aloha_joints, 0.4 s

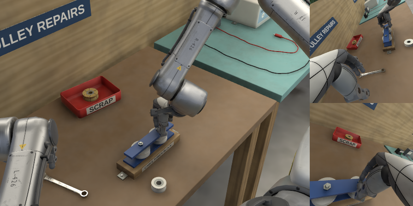R joints 122 30 -122 111 -107 63 -34, 561 -61 75, 12 8 -99, 82 -57 5, 0, tips 18 38 122, 19 63 124, 7 47 79, -11 43 71. L joints 66 87 -56 116 107 -55 -12, 594 319 179, 0 0 -100, -57 82 0, 43, tips 14 -21 134, 26 -80 135, 7 -81 135, -11 -43 71. Torso joints 669. Base. Camera 12 628 861, 50 -61 -61, -77 -64 1
[1.159, 1.515, -0.979, 2.028, 1.867, -0.966, -0.204, 0.42, 0.014, -0.021, 0.134, 0.026, -0.080, 0.135, 0.007, -0.081, 0.135, -0.011, -0.043, 0.071, 2.135, 0.525, -2.129, 1.940, -1.862, 1.108, -0.602, 0.00, 0.018, 0.038, 0.122, 0.019, 0.063, 0.124, 0.007, 0.047, 0.079, -0.011, 0.043, 0.071, 0.669, 0.000, 0.000, 0.000]

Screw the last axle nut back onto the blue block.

[1.159, 1.514, -0.979, 2.026, 1.866, -0.967, -0.204, 0.42, 0.014, -0.021, 0.134, 0.026, -0.080, 0.135, 0.007, -0.081, 0.135, -0.011, -0.043, 0.071, 2.076, 0.423, -2.098, 1.699, -1.501, 1.361, -0.388, 0.00, 0.019, 0.045, 0.121, 0.020, 0.057, 0.121, 0.007, 0.047, 0.074, -0.011, 0.044, 0.065, 0.669, 0.000, 0.000, 0.000]
